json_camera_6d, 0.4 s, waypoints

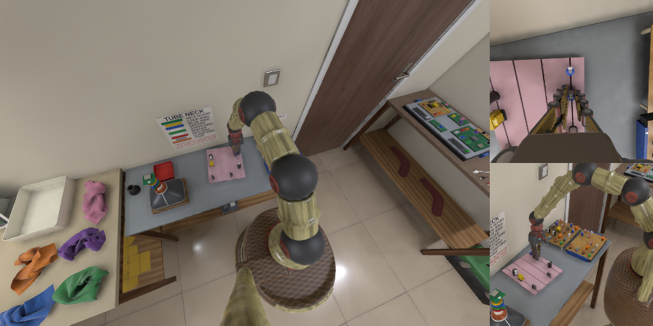R -57 -72 1137, 0 48 88, 98 -15 9, 13. Camera 1001, 0 -48 -88
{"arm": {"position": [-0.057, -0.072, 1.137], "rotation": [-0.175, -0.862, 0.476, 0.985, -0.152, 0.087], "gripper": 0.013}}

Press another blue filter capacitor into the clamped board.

{"arm": {"position": [-0.057, -0.082, 1.119], "rotation": [-0.175, -0.862, 0.475, 0.985, -0.152, 0.087], "gripper": 0.000}}
